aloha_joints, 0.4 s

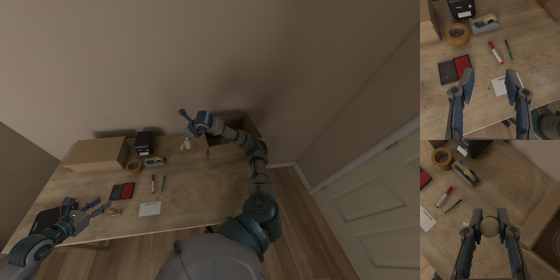R joints 59 51 -33 118 -118 96 32, 529 -266 1270, 59 16 -79, 25 -97 0, 21. L joints 46 69 -46 122 -96 47 -6, 487 203 1181, 50 -61 -62, -78 -63 0, 44. Torso joints 528. Base. Head -38 49. Camera 48 -53 1828, 51 -40 -76, -62 -78 0
[0.807, 1.211, -0.811, 2.135, -1.682, 0.818, -0.108, 0.46, 1.021, 0.899, -0.569, 2.065, -2.051, 1.670, 0.566, 0.21, 0.528, 0.000, 0.000, 0.000, -0.669, 0.863]

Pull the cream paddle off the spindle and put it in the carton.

[0.803, 1.216, -0.809, 2.134, -1.674, 0.814, -0.115, 0.46, 1.025, 0.895, -0.571, 2.068, -2.054, 1.674, 0.571, 0.00, 0.528, 0.010, -0.057, 0.084, -0.668, 0.863]
